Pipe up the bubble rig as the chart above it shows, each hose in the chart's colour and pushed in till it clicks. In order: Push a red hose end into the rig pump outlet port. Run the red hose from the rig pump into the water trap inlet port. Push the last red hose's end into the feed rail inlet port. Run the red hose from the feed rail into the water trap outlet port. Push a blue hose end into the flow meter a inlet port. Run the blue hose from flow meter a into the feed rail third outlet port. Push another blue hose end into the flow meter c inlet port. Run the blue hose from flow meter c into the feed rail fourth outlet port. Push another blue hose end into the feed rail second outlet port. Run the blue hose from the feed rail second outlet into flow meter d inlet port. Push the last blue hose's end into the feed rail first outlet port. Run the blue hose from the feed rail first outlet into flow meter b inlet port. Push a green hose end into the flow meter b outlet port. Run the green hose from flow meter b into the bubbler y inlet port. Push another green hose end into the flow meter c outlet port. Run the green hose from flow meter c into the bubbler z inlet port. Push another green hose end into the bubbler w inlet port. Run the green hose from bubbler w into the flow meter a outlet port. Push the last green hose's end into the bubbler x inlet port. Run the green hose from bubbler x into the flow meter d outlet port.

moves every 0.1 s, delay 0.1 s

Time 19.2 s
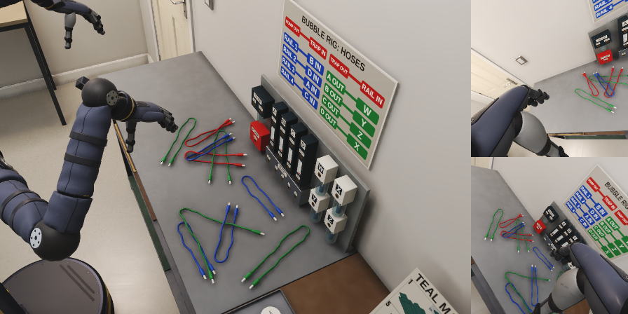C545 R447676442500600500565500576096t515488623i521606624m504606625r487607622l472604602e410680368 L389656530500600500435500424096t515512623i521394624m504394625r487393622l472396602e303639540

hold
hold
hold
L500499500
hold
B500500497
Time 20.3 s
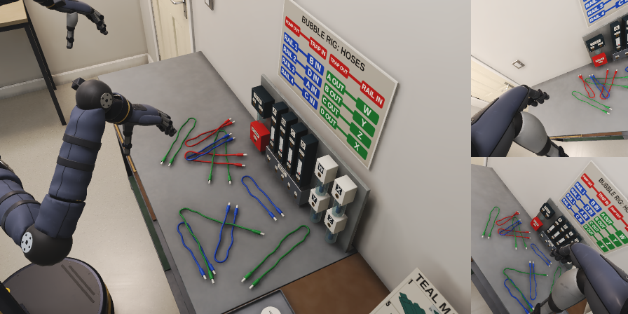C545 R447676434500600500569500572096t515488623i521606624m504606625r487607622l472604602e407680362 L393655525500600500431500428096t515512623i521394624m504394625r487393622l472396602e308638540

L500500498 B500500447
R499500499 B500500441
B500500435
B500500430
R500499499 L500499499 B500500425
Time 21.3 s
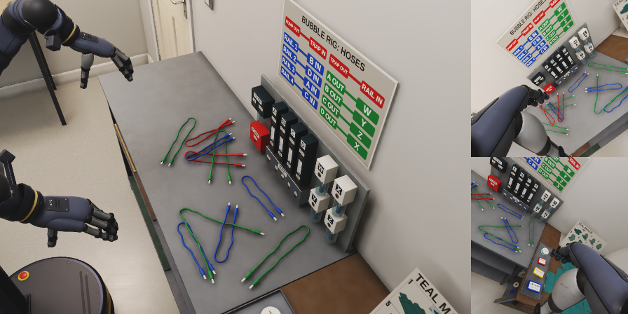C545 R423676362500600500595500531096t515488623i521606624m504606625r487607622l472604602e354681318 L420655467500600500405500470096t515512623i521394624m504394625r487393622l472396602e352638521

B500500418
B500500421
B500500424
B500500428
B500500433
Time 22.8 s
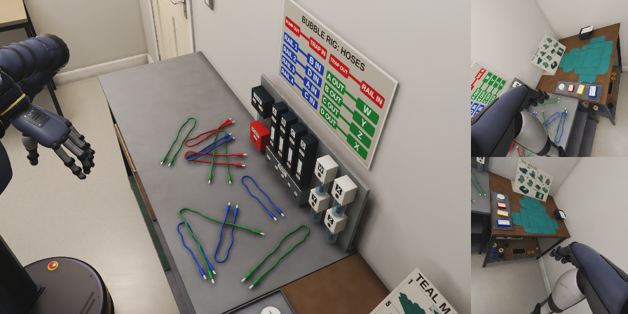C545 R356676304500600500596500472096t515488623i521606624m504606625r487607622l472604602e274680306 L411655394500600500404500528096t515512623i521394624m504394625r487393622l472396602e387638476

B530500501
B540500500
B549500500
B557500500
B562500500
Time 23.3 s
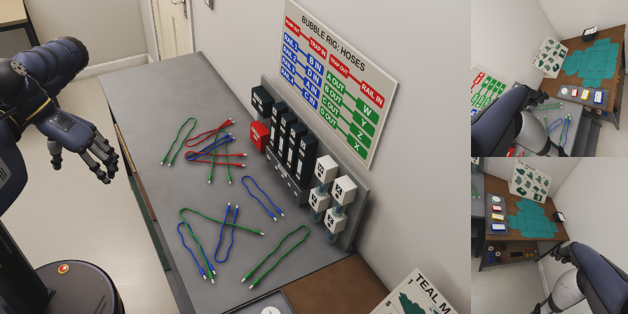C545 R372676300500600500596500472096t515488623i521606624m504606625r487607622l472604602e290681302 L428655389500600500404500528096t515512623i521394624m504394625r487393622l472396602e402638471

B565500500
B567500500
B567500500
B564500500
B559500500
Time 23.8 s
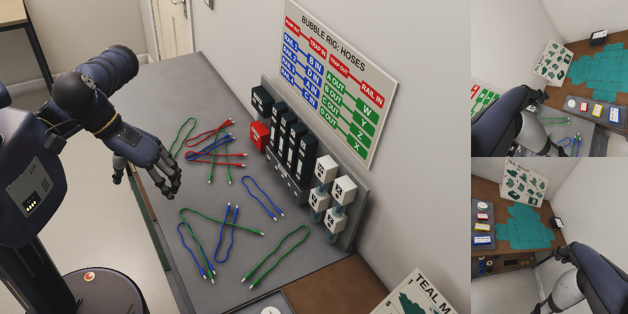C545 R406676290500600500596500472096t515488623i521606624m504606625r487607622l472604602e323680292 L461655380500600500404500528096t515512623i521394624m504394625r487393622l472396602e436638462

B553500500
B545500500
B535500500
B524500500
B513500500
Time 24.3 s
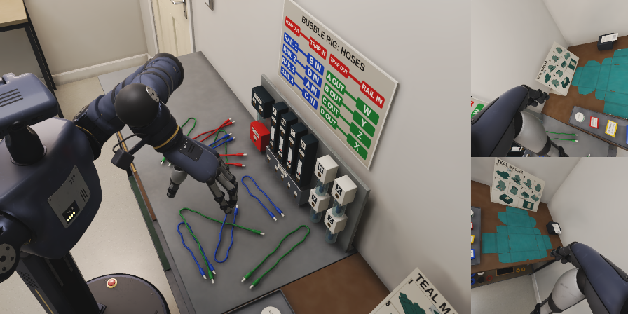C545 R432676282500600500596500472096t515488623i521606624m504606625r487607622l472604602e349680285 L488656372499600500404499528096t515512623i521394624m504394625r487393622l472396602e461638454

B504500502
B500500508
B499500517
B500500526
R504500501 B500500535
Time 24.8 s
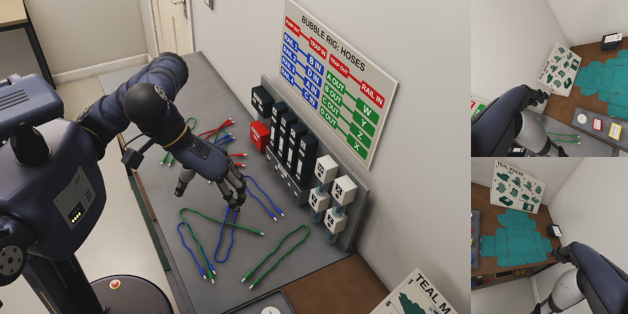C545 R437675283501600500597500474096t515488623i521606624m504606625r487607622l472604602e355680283 L490655374500600500403500526096t515512623i521394624m504394625r487393622l472396602e463638455

B500500543
L501500502 B500500551
R499499502 B500500557
L499499502 B500500564
B500500569
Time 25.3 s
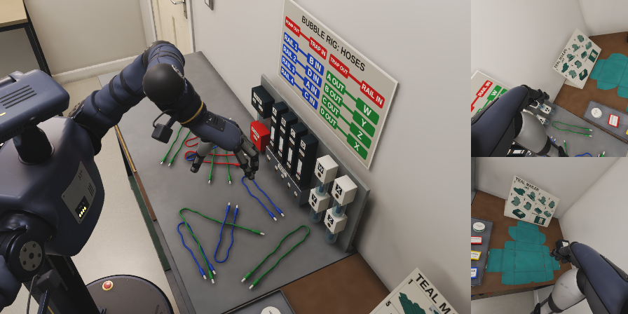C545 R460675296500600500600500491096t515488623i521606624m504606625r487607622l472604602e378680282 L497655394500600500400500509096t515512623i521394624m504394625r487393622l472396602e457638470

B500500574
R501500501 B500500577
L499500501 B500500580
B500500582
L499500501 B500500584
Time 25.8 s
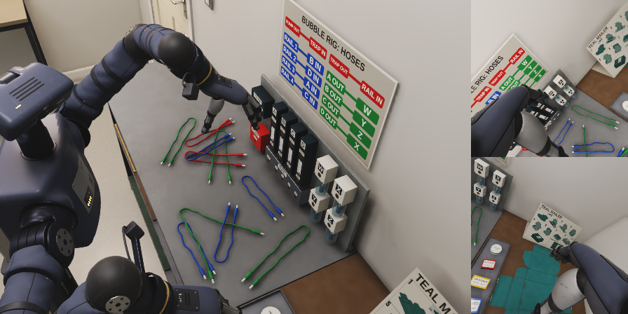C545 R495676328500600500598500522096t515488623i521606624m504606625r487607622l472604602e424680292 L500655434500600500402500479096t515512623i521394624m504394625r487393622l472396602e435638495

B500500584
B500500582
B500500580
B500500577
B500500573
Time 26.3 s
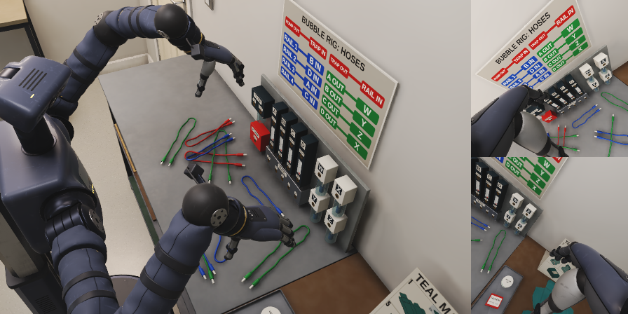C545 R515676365500600500588500548096t515488623i521606624m504606625r487607622l472604602e454680309 L492655468500600500412500453096t515512623i521394624m504394625r487393622l472396602e415638509

B500500568
B500500562
B500500556
R499500499 B500500549
L500499499 B500500541
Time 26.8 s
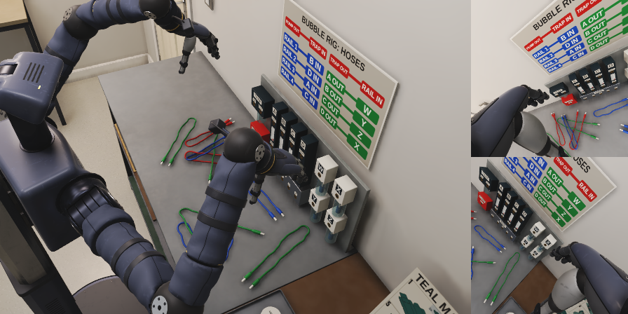C545 R525676402500600500574500568096t515488623i521606624m504606625r487607622l472604602e479680332 L476655496500600500426500432096t515512623i521394624m504394625r487393622l472396602e393638516

B500500533
R500500498 B500500524
L501500498 B500500515
R500500498 B500500507
hold
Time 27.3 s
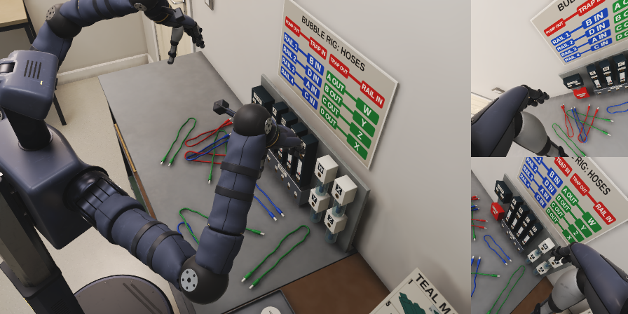C545 R526676419500600500565500576096t515488623i521606624m504606625r487607622l472604602e489680345 L467655507500600500434500425096t515512623i521394624m504394625r487393622l472396602e382638518

hold
hold
hold
hold
Ri499500500m500495500r500499500
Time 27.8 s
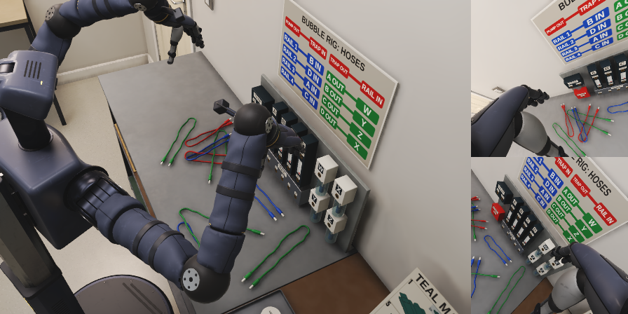C545 R526676419500600500565500576096t515488623i521606624m504606625r487607622l472604602e489680345 L467655507500600500435500424096t515512623i521394624m504394625r487393622l472396602e382638517

Ri497500500m500471496r500482501l500495503
Ri496500500m501447477r501452490l503467506
Ri495500500m502449460r502439461l507440489
Rm502471457r502459450l507445459
Rm501491473r501485464l502474455
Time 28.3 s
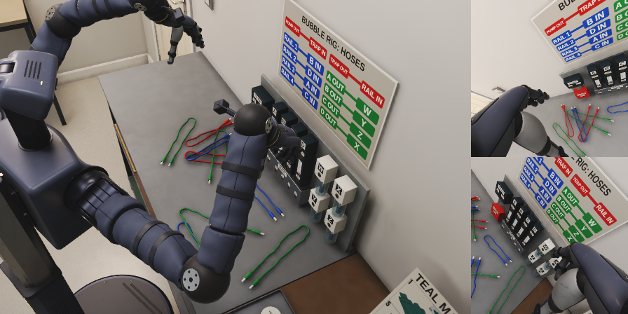C545 R526676419500600500565500576074t515488623i516605624m505548593r489545595l477552600e489680345 L467655507500600500435500424096t515512623i521394624m504394625r487393622l472396602e382638517

Rm500499490r501498482l501496472
Rm500500497l500500493
Rr500501496l501500498
Rr500500498l501500498
Rr500500499 Lm500502500
Rl500500499 Li498500500m500519499r500511501l500502501
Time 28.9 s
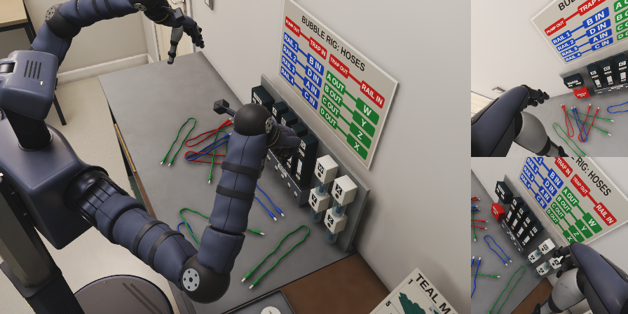C545 R526676419500600500565500576072t515488623i515605624m506544575r490540567l479539561e489680345 L467655507500600500435500424096t515512623i521394624m504394625r487393622l472396602e382638517

Li496500500m500544485r500542494l502524507
Rl500501499 Li495500500m502554462r502563467l506554496
Lm502539457r503549448l507560467
Li498500500m502516471l505536455
Ll501509467
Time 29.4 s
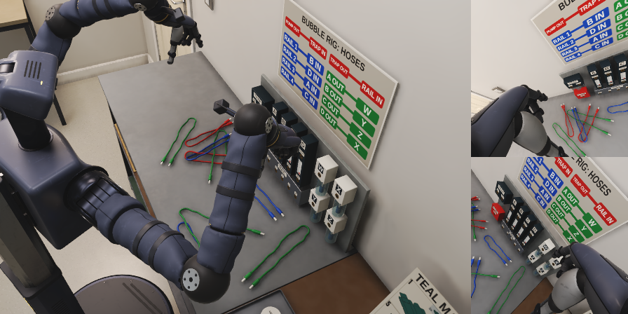C545 R526676419500600500565500576072t515488623i515605624m506544575r490540566l479539559e489680345 L467655507500600500435500424073t515512623i516396624m506453590r489458589l477453595e382638517

Lm500501494l500499485
Lm500500495r500500498l500499496
Lr500499496l500499497
hold
hold
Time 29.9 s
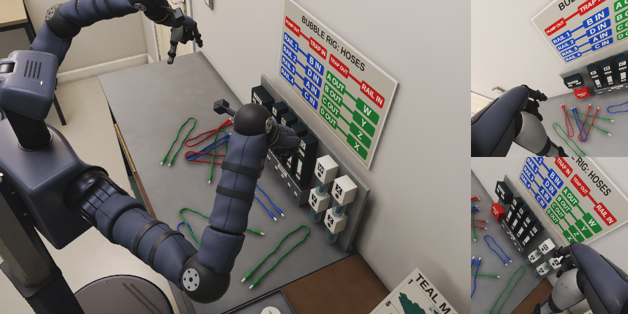C545 R526676419500600500565500576072t515488623i515605624m506544575r490540566l479539559e489680345 L467655507500600500435500424072t515512623i515394624m506457574r490461568l479461561e382638517

L500501499499500500500
L502504498496501499500
L503509495493503499500
L505514493489505498500e498508511
L506517489485506497500e497510513
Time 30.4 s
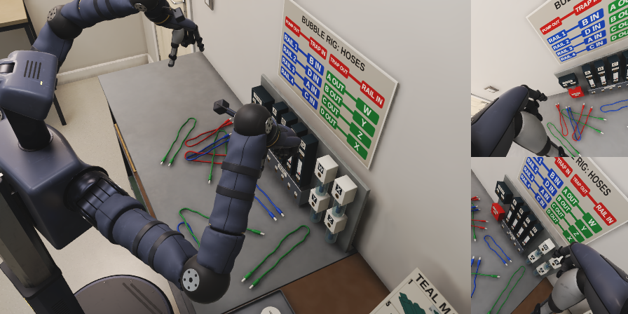C545 R526676419500600500565500576072t515488623i515605624m506544575r490540566l479539559e489680345 L468658505501600492432495427072t515512623i515394624m506457574r490460567l478461559e382640519

L506519486480506497500e496514517
L505519481476506496500e496518520
L504518478471506496500e495522523
L502516476467505496500e494526525
L500511475463504495500e492529526
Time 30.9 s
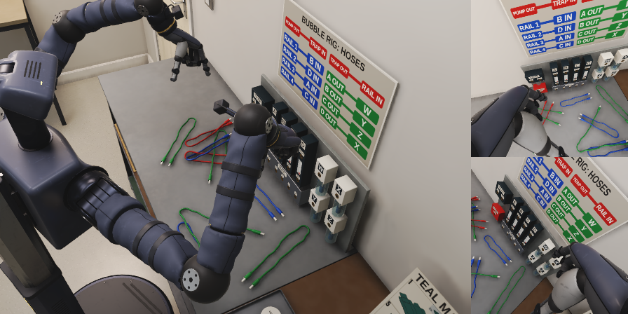C545 R526676419500600500565500576072t515488623i515605624m506544575r490540566l479539559e489680345 L472668492505584446423468444072t515512623i515394624m506457574r490460567l478461559e379651531

L498504476459502496500e489534527
L496497480454499497500e487538527
L494490486451496499500e484541526
L494483496448494501500e482543524
L494479509445491503500e477546523
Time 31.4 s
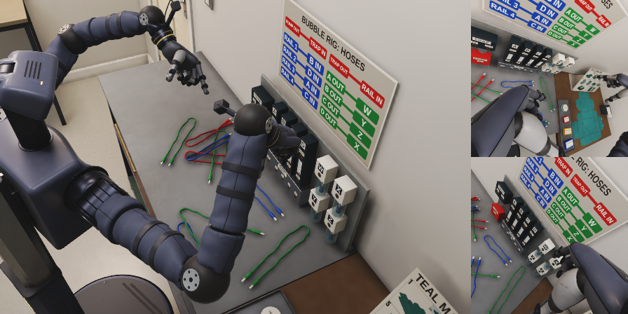C545 R526676419500600500565500576072t515488623i515605624m506544575r490540566l479539559e489681345 L470664481510524403422442477072t515512623i515394624m506457574r490460566l478461559e374666542

L495479524443488506500e475546520
L497485540443486509500e470547517
L498493554442484512500e469547513
L499507565441482516500e467548509
L499524573442482520500e464546505
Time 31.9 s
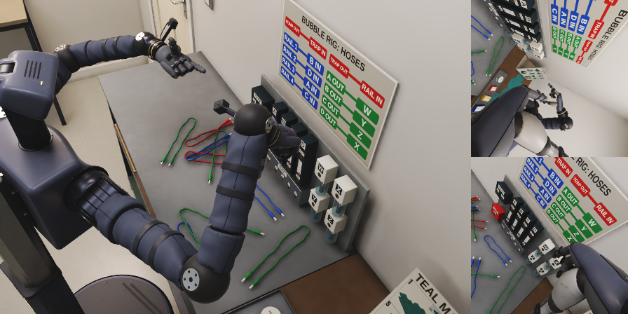C545 R526676419500600500565500576072t515488623i515605624m506544575r490540566l479539559e489680345 L470653501538434435431433527072t515512623i515394624m506457574r490460566l478461559e360690552

L496543575443481523500e460540502
L492562572445481525500e460538498
L486579564447481528500e459534495
L478588553449482529500
L470592540453483530500
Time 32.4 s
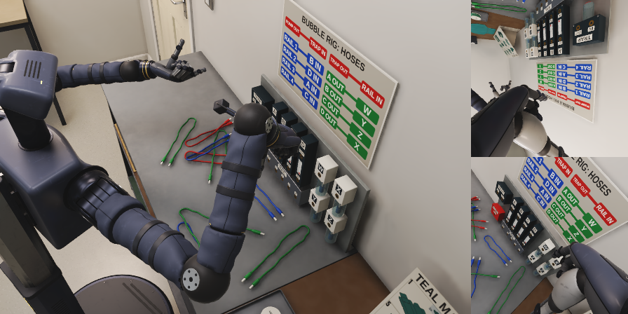C545 R526676419500600500565500576072t515488623i515605624m506544575r490540566l479539559e489680345 L466684542577443530440454566072t515512623i515394624m506457574r490460566l478461559e339710552

L463585529456484529500e462513491
L458574521460486526500e464507491
L457561515464487523500e467501492
L457547511468487520500e471495493
L458536506471488517500e474495492
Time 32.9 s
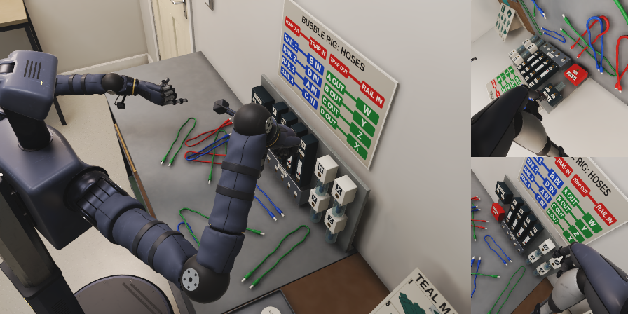C545 R526676419500600500565500576072t515488623i515605624m506544575r490540566l479539559e489680345 L445727556572521567436480575072t515512623i515394624m506457574r490460566l478461559e319716547

L460529502473490515500e476494492
L464523498476491514500e479492494
L467518495479492513500e482491495
L470514493482493511500e484493494
L474511492484494509500
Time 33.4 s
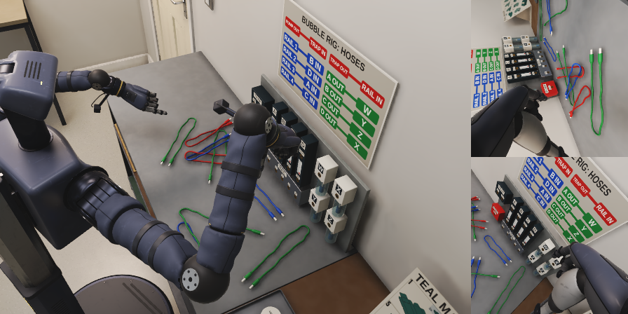C545 R526676419500600500565500576072t515488623i515605624m506544575r490540566l479539559e489680345 L424743555549565557427495568072t515512623i515394624m506457574r490460566l478461559e306713543

L478509493486496508500
L483507494489497507500
L488504495493497505500
L492502496495498503500
hold
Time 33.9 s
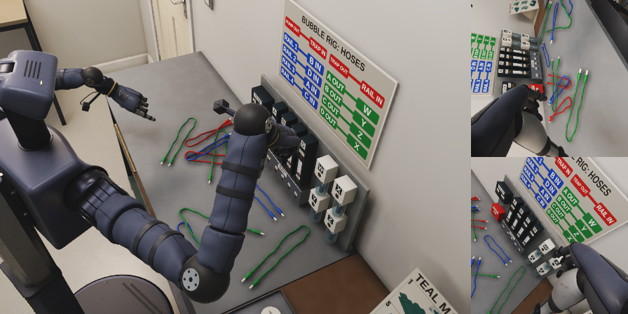C545 R526676419500600500565500576072t515488623i515605624m506544575r490540566l479539559e489680345 L414747551537581545423500563072t515512623i515394624m506457574r490460566l478461559e301710541

hold
hold
hold
L500500500
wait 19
R501504501499499500500
R504512505498496499500
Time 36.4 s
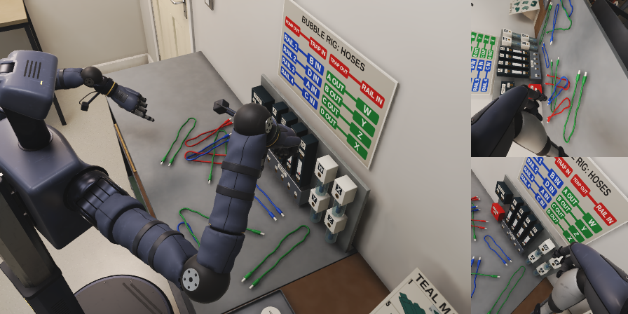C545 R526676419500600500565500576072t515488623i515605624m506544575r490540566l479539559e489680345 L413747551536582544423500563072t515512623i515394624m506457574r490460566l478461559e300709541

R507524510497492497500
R509538515496488496500
R508550521495483495500
R505559528494479493500
R499565535494474492500e508533509
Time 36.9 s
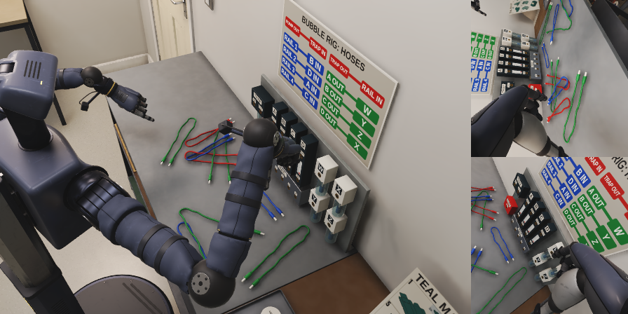C545 R530695427508599493547502588072t515488623i515605624m506544574r490540566l479539559e492689347 L413747551536582544423500563072t515512623i515394624m506457574r490460566l478461559e300709541

R490569541496470491500e509540515
R480569548498467489500e508543517
R470568550499465489500e506541518
R461559551501464489500e505538520
R453551549504465489500e503533521
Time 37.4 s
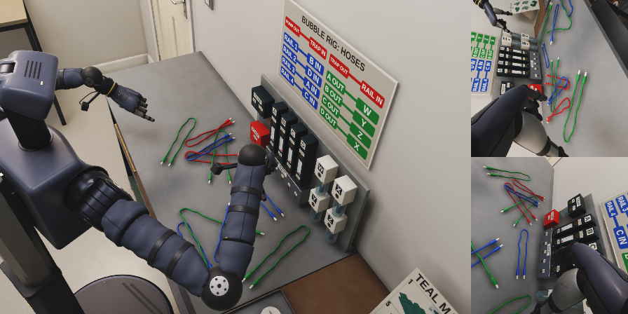C545 R521731451529596498491505599072t515488623i515605624m506544574r490540566l479539559e496708354 L413747551536582544423500563072t515512623i515394624m506457574r490460566l478461559e300709541

R449541545506467490500e501530519
R450531538507471491500e500526517
R456523530507476493500e499521515
R465515522506482495500e499515511
R476508514504488497500e500508507
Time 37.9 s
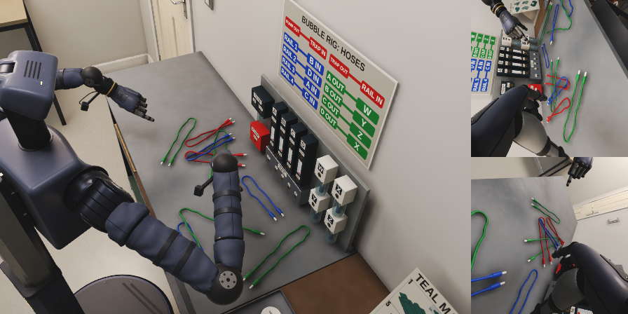C545 R496748472539588526442501581072t515488623i515605624m506544574r490540566l479539559e497724364 L413747551536582544422500563072t515512623i515394624m506457574r490460566l478461559e300709541

R489503506e500504503
R497501501501499500500
hold
hold
hold
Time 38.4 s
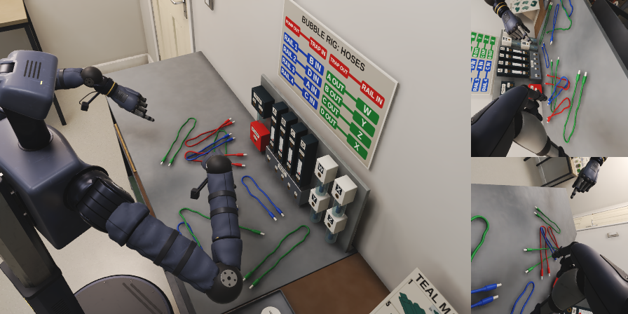C545 R491750475538587532436500577072t515488623i515605624m506544574r490540566l479539559e496726366 L413747551536582544422500563072t515512623i515394624m506457574r490460566l478461559e300709541

hold
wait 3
R498502508499500501500t500505502i500489502
R495505517498501502500t500512501i500482498
R492508527497502503500t500511501i500485496
R490510535497503504500t500510499i500488487
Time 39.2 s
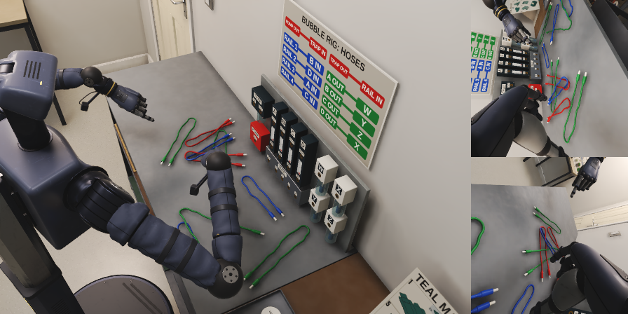C545 R490751479537588530437500578055t515497625i515590624m506544574r490540566l479539559e497729371 L413747551536582544422500563072t515512623i515394624m506457574r490460566l478461559e300709541

R487512541496503506500t500510493i501489485
R486513543496503506500t500512486i502490489
R486514544496504506500t500511484i501490495
R486514545496504506500t501511489i501490499
R486514545496504506500t501511495i500495500
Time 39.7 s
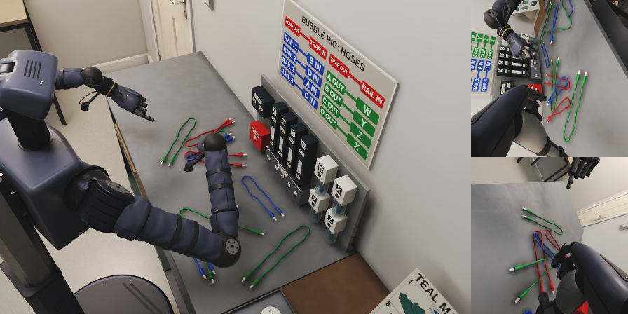C545 R483759501529594520442500581028t516515609i517572608m506544574r490540566l479539559e495740398 L413747551536582545422500563072t515512623i515394624m506457574r490460566l478461559e300709541

R487513545496503506500t501510498i500495500
R487514545496503506500t500506500i500499500
R486514544497504506500t500503498i501493497m500500498r500500499l500500499
R487514544497504506500t500499500i500498500m500499500r500501500l500500501
R487513544497504507500t501502500m500500501
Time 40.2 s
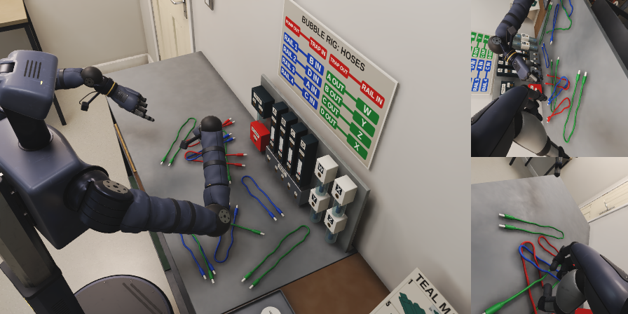C545 R475766525519598511447501585013t517526606i518564606m506544573r490540566l479539559e488743424 L413747551536582544422500563072t515512623i515394624m506457574r490460566l478461559e300709541

R487514545497504507500t501503501m500500501
R487514545497504506500t501506498i501493497m500500499r500500499l500500499
R487514545498503506500t501515493i503485492m500500497r500500497l500500497
R488513544498503506500t500500501i500501501m500500501r500499500l501500500
R489512538498503506500t500496503
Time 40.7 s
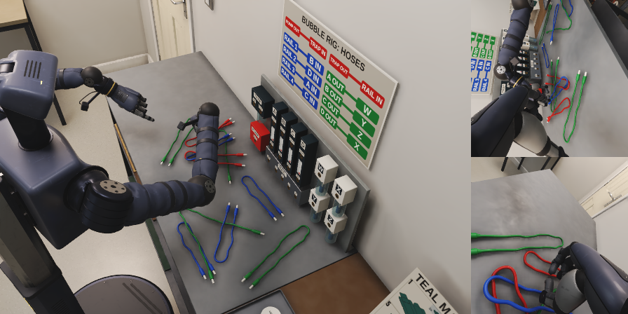C545 R467774549507600503453500588000t518537603i519555603m506543572r490541564l478539558e476738447 L413747551536582544422500563072t515512623i515394624m506457574r490460566l478461559e300709541

R491510531499503505500l500500501e481477531
R494507521500502503500e488480522
R499503513500502502500e491484515
R500502506
R500501502
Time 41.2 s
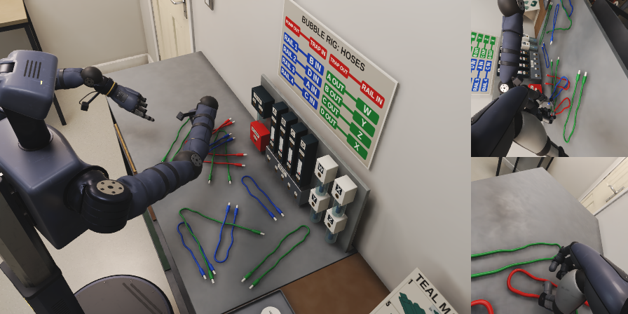C545 R463778562500600500456500590009t518530607i518564608m506543575r490540566l478539559e466727463 L413747551536582544422500563072t515512623i515394624m506457574r490460566l478461559e300709541

hold
hold
R497504499t500501499i500499499
R493509497t500501500i500499500
R489515495e504508494
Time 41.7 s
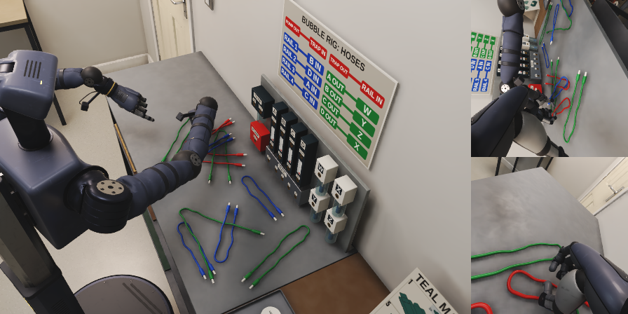C545 R462779562500600500456500590008t518530606i518563607m506543575r490540566l478539559e465727463 L413747551536582544423500563072t515512623i515394624m506457574r490460566l478461559e300709541

R489520494e505507494
R493520496e502504497
R496517498e499501500
R499511500e499498501
R500506500e500498501
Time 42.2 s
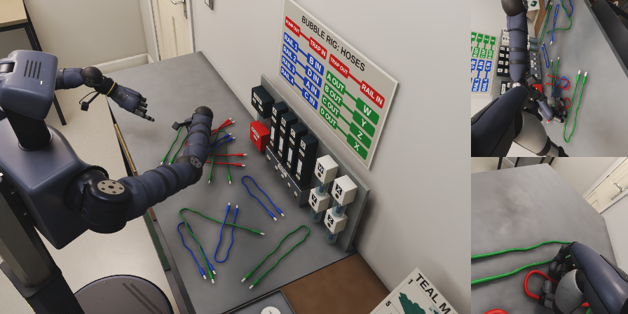C545 R458789560500600500456500590008t518531607i518563608m506543575r490540566l478539559e466730461 L413747551536582544422500563072t515512623i515394624m506457574r490460566l478461559e300709541

R500502500
hold
hold
Rt500505500i501495500
hold
Ri500495500
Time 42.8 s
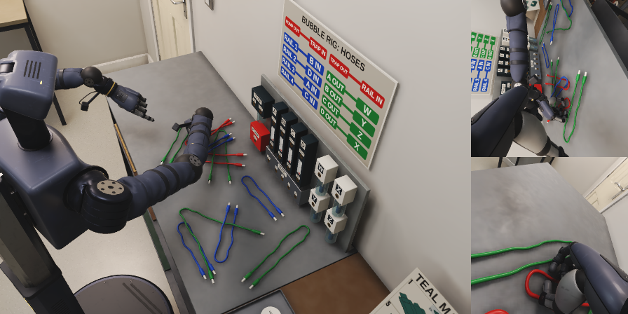C545 R458790560500600500456500590005t518532607i518561608m506543575r490540566l478539559e466729461 L413747551536582544423500563072t515512623i515394624m506457574r490460566l478461559e300709541

Ri500495500
Ri500495500
Rt500503499i501495499
Rt500503499i501495499
Rt500504499i501495499
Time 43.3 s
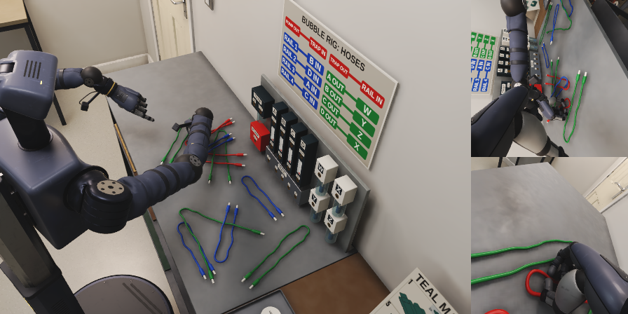C545 R458790560500600500456500590000t518536607i519554608m506543575r490540566l478539559e466729461 L413747551536582544423500563072t515512623i515394624m506457574r490460566l478461559e300709541

Rt500504500
Rt500500499i501495499
Rt500502498i500498498m500500499
Rt500505497i500495497m500500498r500501498l500500499
Rt501509496i501494496m500500497r500500497l501500497
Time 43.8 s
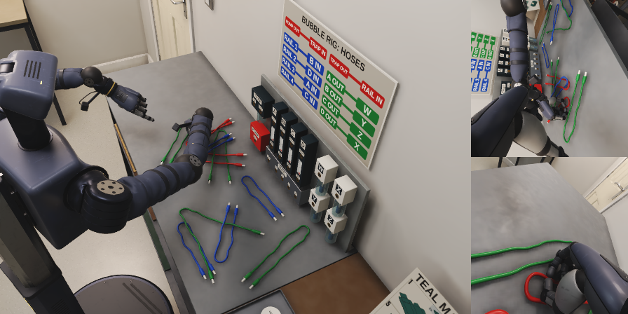C545 R458790560500600500456500590000t518535607i519551608m506543574r490540565l478539559e466729461 L413747551536582544422500563072t515512623i515394624m506457574r490460566l478461559e300709541

Rm500500497r500500497
Rm500500497r500500497l501501497
Rt500508496m500500497r500500497
Rm500500497r500500497l500500498
Rm500500497r500500497l500500498
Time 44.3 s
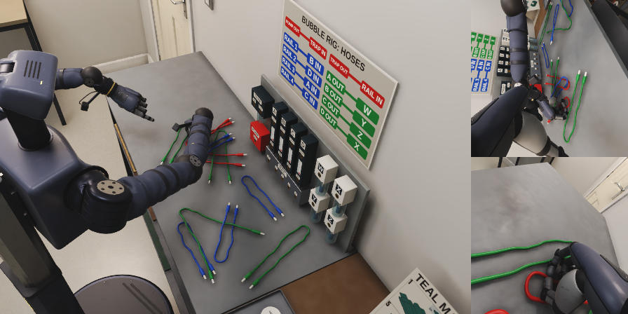C545 R458790560500600500456500590000t518536607i521552608m506543569r490540561l479540555e466729461 L413747551536582544423500563072t515512623i515394624m506457574r490460566l478461559e300709541

Rm500500497l500500498
Rm500500497r500501498l500501498
R500499500m500500497r500501498l500501498
R500496500m500501498
R500491500m500501498r499501499l500501499e506494499
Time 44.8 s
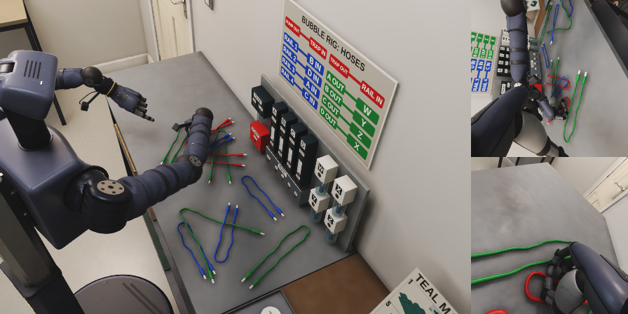C545 R458790560500600500456500590000t518536607i521552608m506543564r490541557l478541552e466729461 L413747551536582544423500563072t515512623i515394624m506457574r490460566l478461559e300709541

R500488500m500501499l500501499e509492499
R500486500m500501499r500502499e510491499
R500484500e510489499
R500486500e508490499
Re504494499
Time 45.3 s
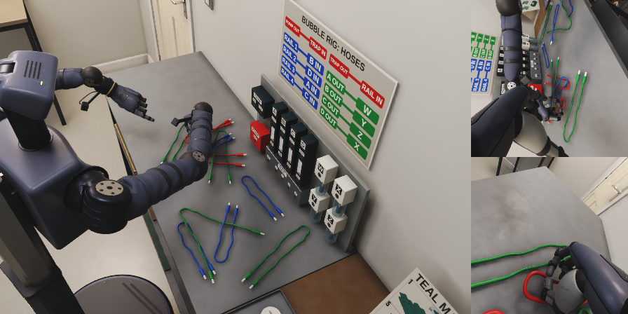C545 R458782560500600500456500590000t518536607i521552608m506545563r490543556l478542551e470725461 L413747551536582544423500563072t515512623i515394624m506457574r490460566l478461559e300709541

hold
hold
hold
hold
hold
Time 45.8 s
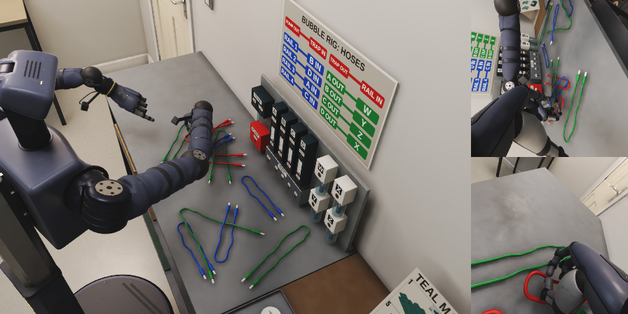C545 R458782560500600500456500590000t518536607i521552608m506545563r490543556l478542551e472724461 L413747551536582544422500563072t515512623i515394624m506457574r490460566l478461559e300709541

hold
hold
hold
R498494499500499500500i500492495
R496487497500497500500t500509495
